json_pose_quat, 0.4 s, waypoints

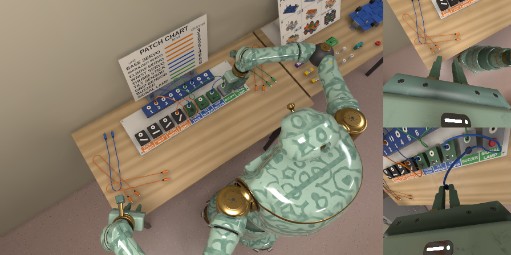R 478 -83 189, 1 29 -96, -7 -96 -29, 11. L 244 514 279, 38 -32 -87, -65 -76 0, 26. Base. Camera 35 424 1412, 29 -21 -93, -55 -83 1
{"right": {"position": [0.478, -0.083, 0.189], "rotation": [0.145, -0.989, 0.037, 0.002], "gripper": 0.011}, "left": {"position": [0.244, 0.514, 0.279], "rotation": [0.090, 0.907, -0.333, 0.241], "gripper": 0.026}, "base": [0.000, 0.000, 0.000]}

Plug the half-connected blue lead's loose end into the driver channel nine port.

{"right": {"position": [0.618, -0.094, 0.193], "rotation": [0.082, -0.969, 0.042, -0.230], "gripper": 0.000}}
